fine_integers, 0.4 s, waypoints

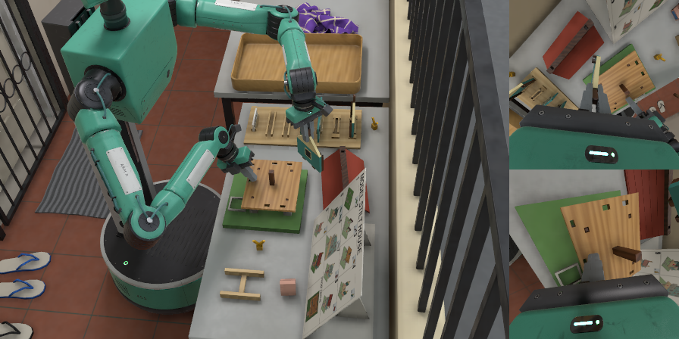R 485 -100 103, 47 15 -87, 87 10 49, 0. L 652 -22 256, 9 -5 -99, -59 -81 -1, 7. Base. Camera 1069 -1310 1595, -29 61 -74, 94 34 -8
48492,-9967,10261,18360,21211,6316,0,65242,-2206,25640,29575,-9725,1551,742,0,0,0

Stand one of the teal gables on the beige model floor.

48533,-9988,9477,18364,21200,6323,0,62392,-9791,27922,31007,-4087,1624,0,-13,6,-3
